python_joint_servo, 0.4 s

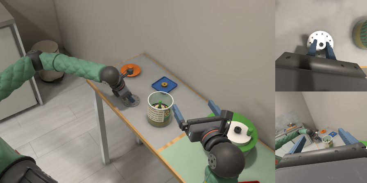R joints 17 59 45 121 -64 76 -7, 509 -541 1233, 66 74 -8, 74 -67 -7, 110. L joints 82 20 -77 112 -119 87 59, 717 -147 881, 42 -24 -88, -49 -87 1, 27. Torso joints 483. Base. Camera -65 -724 1837, 60 41 -68, 57 -82 0
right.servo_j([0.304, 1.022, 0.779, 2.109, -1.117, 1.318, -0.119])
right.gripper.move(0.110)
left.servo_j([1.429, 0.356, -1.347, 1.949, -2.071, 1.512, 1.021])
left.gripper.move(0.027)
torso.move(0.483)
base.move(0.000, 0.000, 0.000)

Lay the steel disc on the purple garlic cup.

right.servo_j([0.304, 1.022, 0.781, 2.109, -1.117, 1.319, -0.119])
left.servo_j([1.483, 0.335, -1.299, 1.931, -2.000, 1.558, 1.008])
left.gripper.move(0.000)
